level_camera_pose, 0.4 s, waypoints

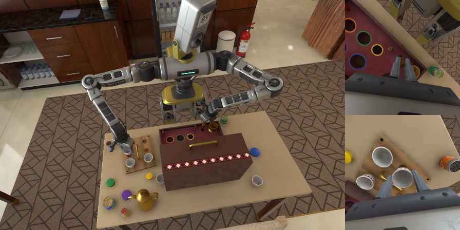R -317 1027 592, 0 100 0, -93 0 36, 52. L 149 973 756, -21 94 27, 78 0 63, 12. Base. Camera 1105, -4 77 64, 100 5 0
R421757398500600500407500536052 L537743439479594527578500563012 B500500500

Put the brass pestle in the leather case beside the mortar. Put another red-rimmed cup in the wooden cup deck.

R421757398500600500407500536042 L537745439478594526578500563000
